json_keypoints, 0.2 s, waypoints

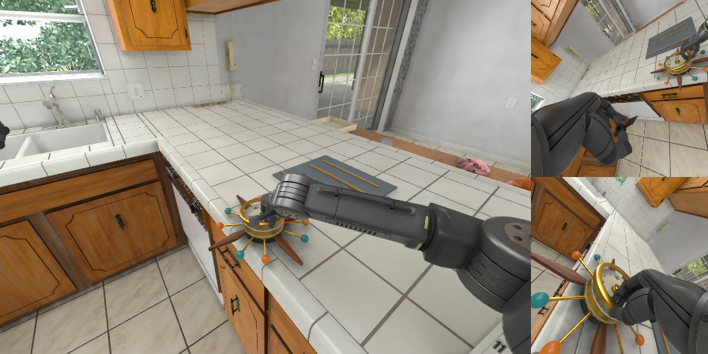R 574 93 82, 15 3 -99, 86 49 14, 5, tips 13 32 105, 20 49 105, 6 49 106, -8 34 49, -17 32 45. L 333 454 342, 0 0 -100, -100 0 0, 5, tips 15 -26 90, 16 -50 92, 5 -37 56, -8 -34 50, -17 -32 45. Base. Head 11 30. Camera 142 20 475, 85 17 -51, 19 -98 0
{"right": {"points": [556.2, 89.6, 200.3, 563.3, 86.8, 79.9, 584.6, 98.9, 83.4], "thumb": [12.8, 31.6, 104.6], "index": [20.3, 48.5, 105.1], "middle": [6.3, 49.3, 105.6], "ring": [-8.1, 34.1, 49.3], "little": [-17.2, 31.7, 45.1]}, "left": {"points": [332.4, 454.2, 462.3, 320.2, 454.1, 342.3, 345.6, 454.1, 342.3], "thumb": [15.0, -25.7, 90.0], "index": [15.6, -49.9, 91.8], "middle": [5.3, -37.4, 55.6], "ring": [-8.2, -34.3, 50.0], "little": [-17.4, -32.3, 45.3]}, "base": [0.0, 0.0, 0.000], "head": [0.195, 0.530]}

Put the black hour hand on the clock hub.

{"right": {"points": [553.7, 88.1, 191.5, 562.9, 86.2, 71.5, 580.1, 96.0, 74.3], "thumb": [14.6, 49.4, 97.5], "index": [18.7, 40.5, 102.1], "middle": [5.0, 39.3, 100.6], "ring": [-8.3, 34.2, 49.7], "little": [-16.8, 31.6, 45.3]}, "left": {"points": [332.1, 453.7, 462.5, 322.7, 453.7, 342.5, 342.7, 453.7, 342.6], "thumb": [15.4, -28.9, 88.9], "index": [16.1, -46.4, 90.3], "middle": [5.4, -37.5, 55.6], "ring": [-8.4, -34.2, 50.0], "little": [-17.0, -32.2, 45.3]}}
